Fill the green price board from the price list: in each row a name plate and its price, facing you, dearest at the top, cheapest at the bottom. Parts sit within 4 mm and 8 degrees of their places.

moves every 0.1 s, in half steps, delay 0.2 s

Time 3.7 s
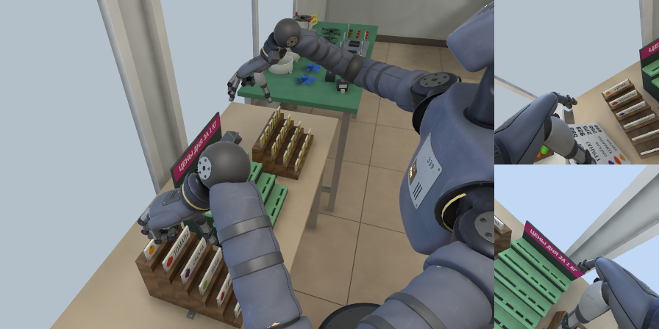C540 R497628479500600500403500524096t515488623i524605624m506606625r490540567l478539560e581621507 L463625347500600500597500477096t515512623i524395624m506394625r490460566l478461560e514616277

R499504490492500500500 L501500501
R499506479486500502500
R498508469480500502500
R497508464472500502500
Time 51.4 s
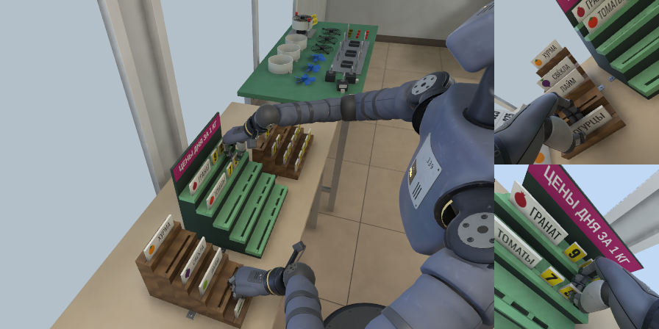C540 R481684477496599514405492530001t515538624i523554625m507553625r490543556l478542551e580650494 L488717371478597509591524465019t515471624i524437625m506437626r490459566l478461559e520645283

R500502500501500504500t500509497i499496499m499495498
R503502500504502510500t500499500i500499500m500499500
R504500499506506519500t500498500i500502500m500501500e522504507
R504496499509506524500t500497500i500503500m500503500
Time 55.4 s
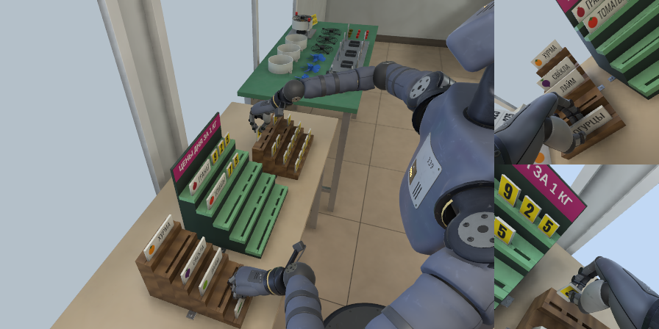C540 R500681512490599512407487535001t515538624i523554625m506553625r490540561l479540555e606634509 L488717371478597509591524465019t515471624i524437625m506437626r490459566l478461559e520645283

R450482416r500501497
R456490426499500499500
R472506449r500501498l500501499
R485518475
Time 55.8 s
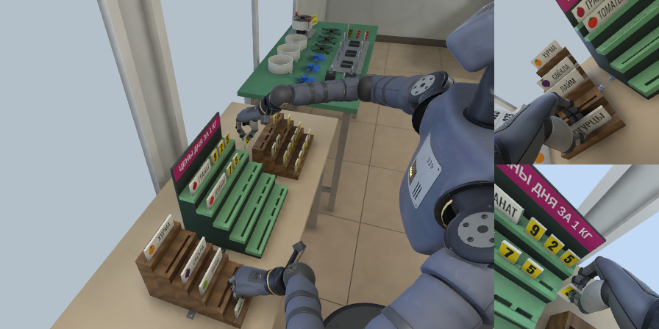C540 R489677494492599512407488535001t515538624i523554625m505553625r490540558l479540553e591641504 L488717371478597509590524465019t515471624i524437625m506437626r490459566l478461559e520645283

R496514493
Rr499501499l500501499
hold
hold
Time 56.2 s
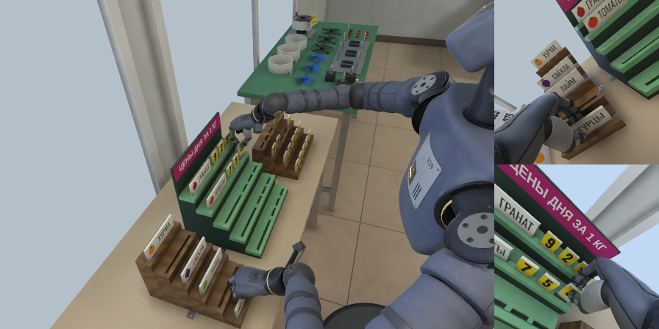C540 R486679489492599511407489535001t515538624i523554625m505553625r490541557l479541552e589643502 L488717371478597509590524465019t515471624i524437625m506437626r490459566l478461559e520645283

R500502500496492501500t501518493i498490496r500501499
R501504501492486500500
R503506503494490500500
R501510501
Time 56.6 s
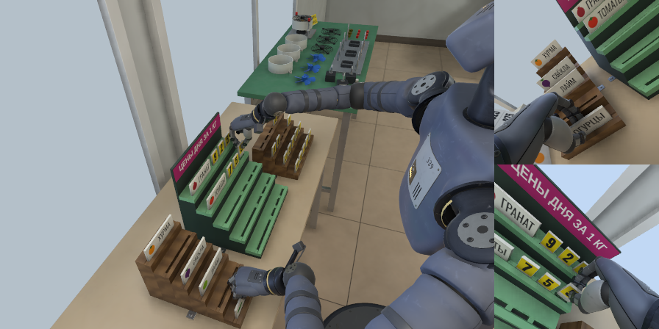C540 R486680489492599509406489532001t515538624i523554625m505553625r490542556l478541551e590643502 L488717371478597509591524465019t515471624i524437625m506437626r490459566l478461559e520645283

R500512500
R499512499
R500514500
R500516500
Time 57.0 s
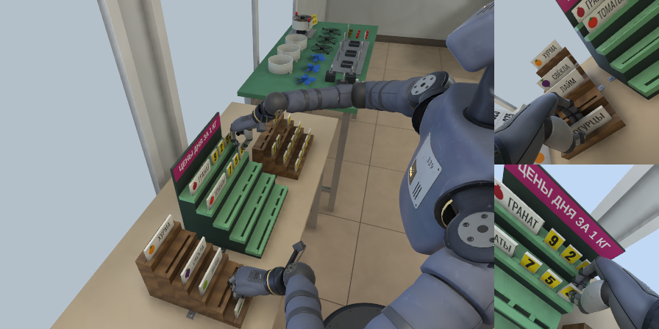C540 R487682489491599507405490529001t515538624i523554625m505553625r490542556l478541551e591643502 L488717371478597509591524465019t515471624i524437625m506437626r490459566l478461559e520645283

R500510500
hold
hold
R501500499503502503500t501514495i499493497m500494497 L500498500499500499500t500496500i500504500m500505499
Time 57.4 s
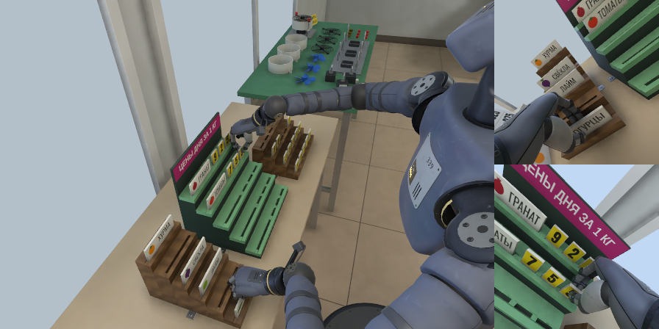C540 R486684489491599507405490529001t515538624i523554625m505553625r490542556l478541551e591644502 L488717371478597509591524465019t515471624i524437625m506437626r490459566l478461559e520645283

R503498497505504509500t500505499i500497499m500498499 L497498500499500496500t500495500i500505500m500506499
R504496499511508515500t500499500i500501500m500501500 L497498500497500494500i500505500
R503492497513510518500t500498500i500502500m500502500 L499498499496498493500t500496500i500505500m500504500
R501480499509506513500t500497500i500504500m500503500 L500498500496500493500t500496500i500505500m500504500
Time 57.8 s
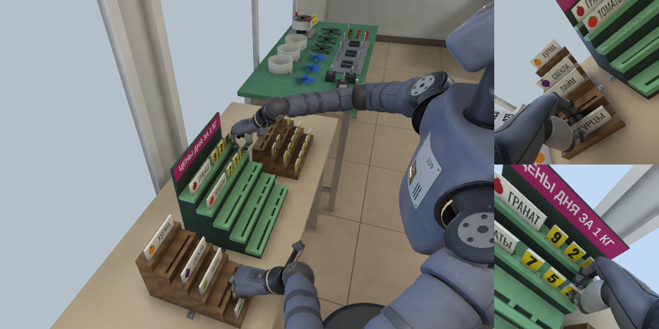C540 R487684489487599510406485531002t514537624i523554625m506554625r490542556l478541551e593645502 L488717371480598508591522465011t515467624i524440625m506441625r490459566l478461559e520644283

R504466502t500496500i500505500m500504500 L499496501498500491500t500496500i500505500m500504500
R522468515500500500500t500494500i500507500m500508500r500500503l500500503 L499486501t500496500i500506500m500504500
R543482529497500500500t501496500i500506500r500499504l500499503 L500474503t500498500i499501500m501500500
R565502544i501504500r500498507l501498506 L501460513t501491497i499504498m500503498r500500499l501500499
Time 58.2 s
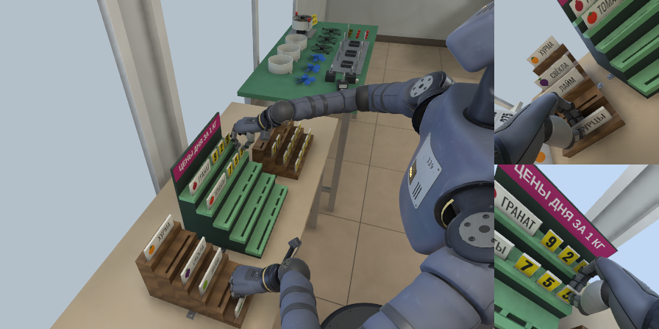C540 R487679489480597516409476533010t514533624i523559625m506558625r490542556l478541551e596644503 L488716371486599506592516465004t515464625i524445626m506445625r490459566l478461559e518642284

R577520554496500501500r500499504l500499504 L499448528t502483493i498506496m500506496r500500497l501500497e479478519
R580530557496500501500m501501500r500500504l500500503 L496448555499500499500t503479491i498509496m499509495
R578536558496500501500r500500502l500500502 L492454580t502481492r500500497
R575540558r500500502 L488460590499500499500i498510497m499509496r500500497l501500498
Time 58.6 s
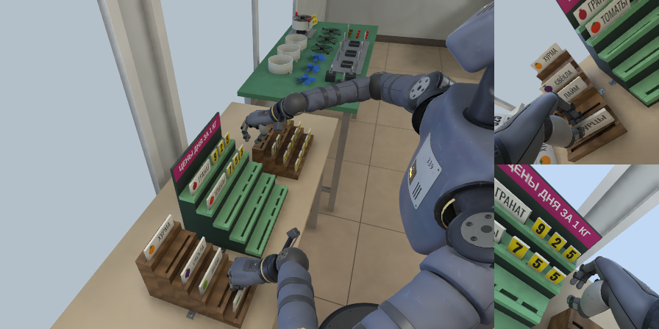C540 R502681499480597514409476534019t515530624i524564625m506563625r490541562l478540557e613632509 L488707375486599506592515465001t515462624i524446625m506445625r490459564l479460558e514638288

R574542557496500501500r500500502 L488462593t502482493i497510496l501500498e468490586
R574544554r500500502l500500501 L488464593499500499500r500500497l500500498
R574546554497500500500r500499501 L489464594l500500498
R570550552496500501500r500499501l501500501 L489468594r500499497l500500498
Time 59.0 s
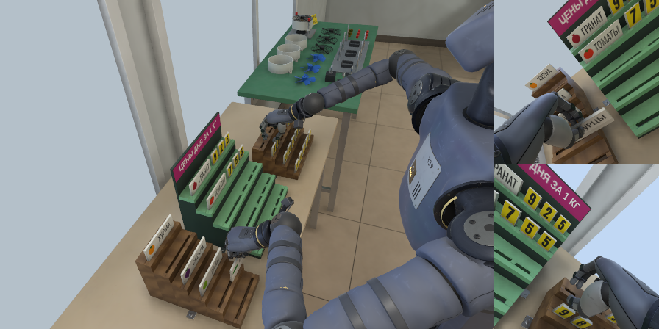C540 R518689511478597511409476535019t515530624i524564625m507564625r490541565l478540558e625615511 L485699395487599505592514465001t515462624i524447625m506446625r490460561l479460555e508637307

R562554546 L489468594500500500500e491488590
R544556530l501499501 L489470594r500499498l500499498e495482592
R525552515 L486472594500500497500
R510544505499500501500 L488480587
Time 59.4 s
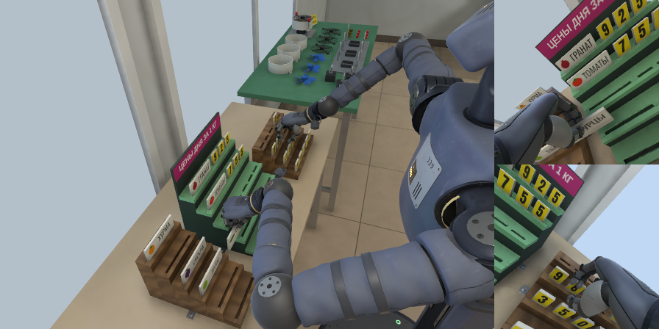C540 R533701522478597509409476535019t515530624i524564625m507564625r490540566l479540559e626609511 L483692416488599504593513465001t514462624i523446625m506446625r490459558l479460553e506635327

R501534501 L490490575r500499499l500499499
R499518499 L494502549
L496514522
L500512506r499499499
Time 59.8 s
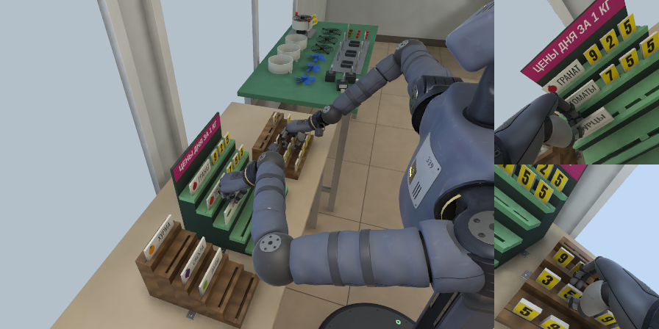C540 R534710523477597508409476535019t515530624i524564625m507564625r490540566l479539560e626615511 L480688434489599504593511465001t515462624i523446625m506446625r490458557l478459551e508634343

L500504500
hold
hold
L499502499
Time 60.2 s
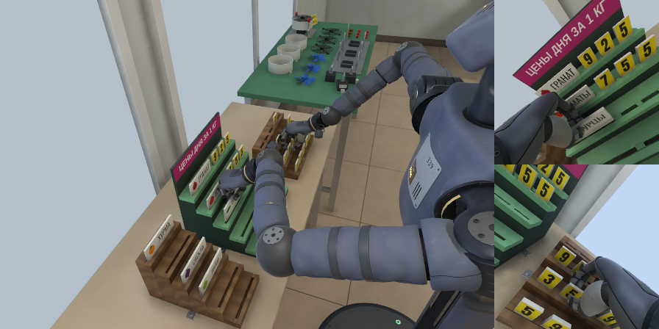C540 R534710523477597509409476535019t515530624i524564625m507564625r490540566l479539560e626615511 L480690436489599504593512465001t514462624i523446625m506446625r490457556l478459551e509635344

L497506497500498497500
L497508497
L499508499
L500510500
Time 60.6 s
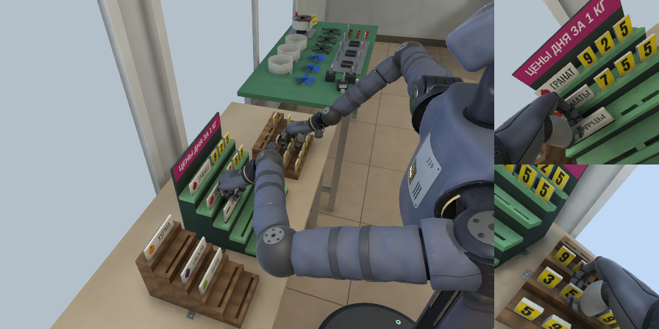C540 R534710523477597509409476535019t515530624i524564625m507564625r490540566l479539560e626615511 L480691436490599504593511465001t514462624i523446625m506446625r490457556l478459551e509636344

L500512500e500498500
L500514500
L500514500
hold
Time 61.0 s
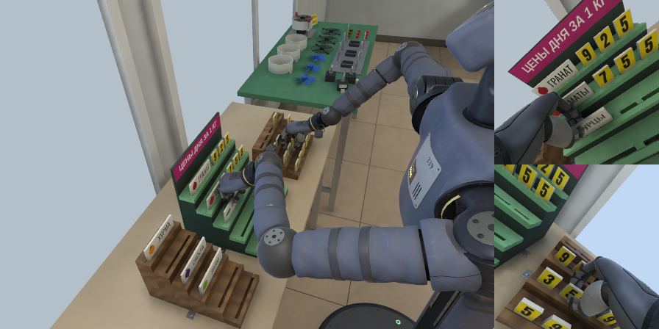C540 R534710523477597509409476535019t515530624i524564625m507564625r490540566l479539560e626615511 L480694436490599504593510465001t514462624i523446625m506446625r490457556l478459551e510636344

hold
R501500501500500497500t500503500i500496500m500496500 L501502499501500504500t502486495i499507497m500507496
R500500503497502494500t500504500i500495500m500495500 L501502499504502510500t500495499i500502499m500502499
R499498501496502493500t500504500i500495500m500495500 L503498497506502516500t500501500i500499500m500499500
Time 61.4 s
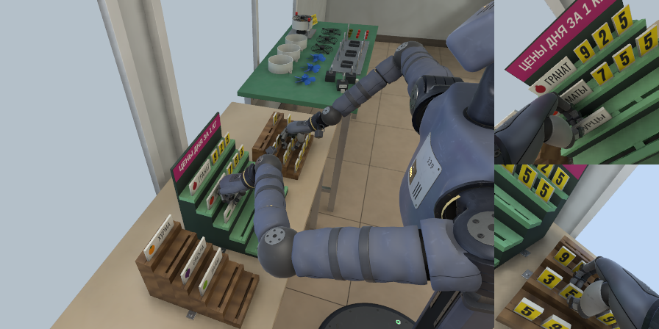C540 R534710523478597509409476535019t515530624i524564625m507564625r490540566l479539560e626615511 L480695436490599504593511465001t514462624i523446625m506446625r490457556l478459551e510637344

R499498501498500491500t500504500i500495500m500495500 L503494497506502519500t500502500i500498500m499498500
R499500501498500491500t500504500i500495500m500495500 L501478499504502513500t500503500i500497500m500497500
R500498500498500491500i500495500m500495500 L499460496500500506500t500504500i500496500m500496500
R500484497t500504500i500494500m500494500 L485444478t500506500i500493500m500493500r500500503l500500503e481466479
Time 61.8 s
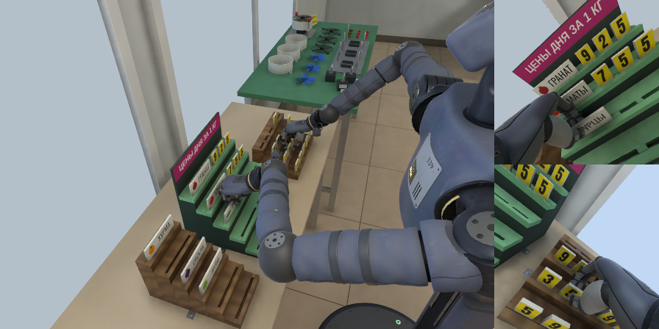C540 R534710524483598507408482536008t515534624i524557626m507558625r490540566l479539560e626615511 L480694435479597508591523465005t514464624i523444625m506444625r490457556l478459551e510638342

R499466499t500502499i499498499m500498499 L471438459496500501500t501504500i500494500r500501504l500501503
R492444497t501510497i498496498m499496498r500501498l500501498 L453444443496500501500r500502507l501502506
R481428491t502518493i498494496m499494495r500500497l500500497 L441456432496500501500r500501504
R464420479499500499500t502520492i498492496m499492495l501500497 L432466429496500501500r500499504l500500503e484468436
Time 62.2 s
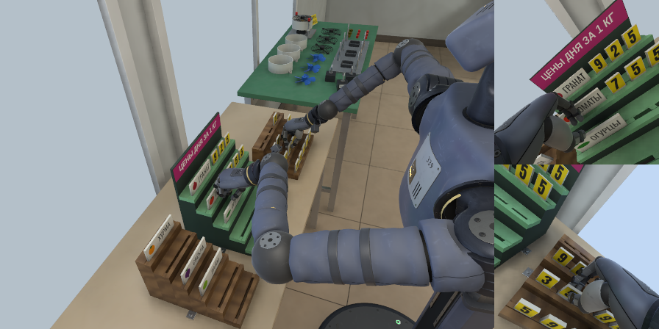C540 R534705524486599506408485536003t515535625i524553626m507554626r490540566l479539560e626610512 L475682430477597507590524464017t515469624i523438625m506437625r490458559l478459554e505630335

R446422465i498490497r500500497l501500497 L428474430496500501500r500500502l500500502e488468440
R436434451m499491496r500500497 L425478433496500501500r500500502e492474444
R430450436499500499500i498490496r500500497l500500498 L423482435494500503500e496482449
R429464426r500500497l500500498 L422486436494500503500r500501501l501500501e497482459
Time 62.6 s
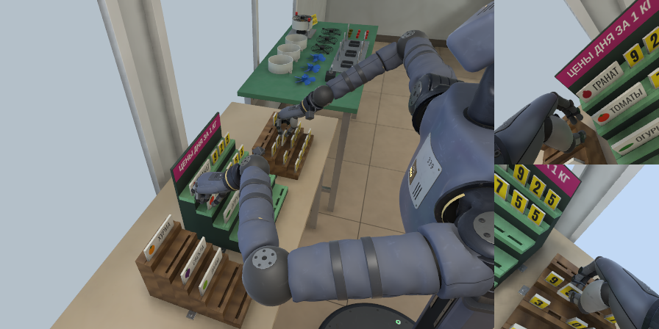C540 R525688518487599506408486536001t515538623i523554625m506554625r490540563l479539556e625609512 L460675414476597503590524464018t515470624i523437625m506437625r490459564l478460558e503624321

R431474419e446588495 L420490437496500501500r500501501e500480465
R434486414499500499500r500501497l500501498 L420494440496500501500
R439494410 L426502446496500501500r500500501
R442502407 L446516462497500503500r500500501
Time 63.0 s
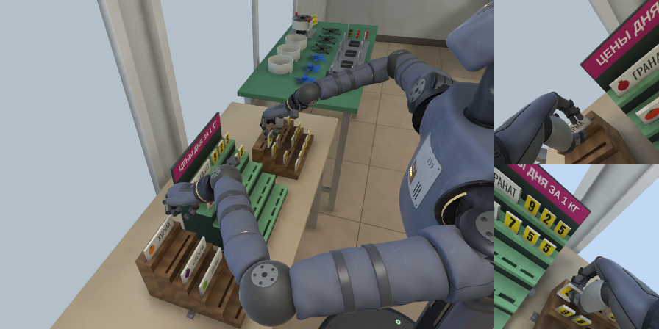C540 R510681501488599505408487536001t515538624i523554625m506554625r490540560l479539554e614628510 L443672400474597500590524463018t515470624i523437625m506437625r490460565l479460559e502621313

R446506406501500499500r499501498l500501498 L468530477
R450512405 L486536491
R456518405 L497532497
R463524409499500499500t501518493r500502499l500501499e432546456 L500518500
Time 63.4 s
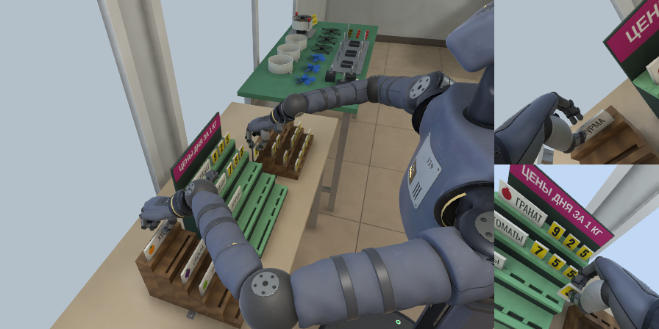C540 R497681481489599505408488536001t515538624i523554625m506554625r490541557l479541552e597645503 L432677393474596498589524462018t515470624i523437625m506437625r490460566l479460559e503623313

R472528417
R483530443
R493530471
R500520492
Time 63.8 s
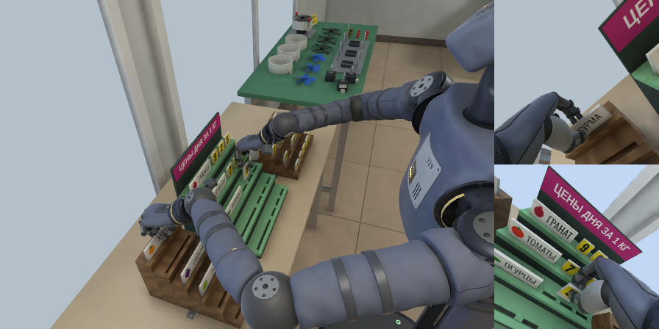C540 R490687462490599504407489536001t515538624i523554625m506554625r490543556l478542551e585654494 L432680393473596498589524462018t515470624i523437625m506437625r490460566l479460559e503624313

hold
hold
hold
R499502501497498500500 L501500499
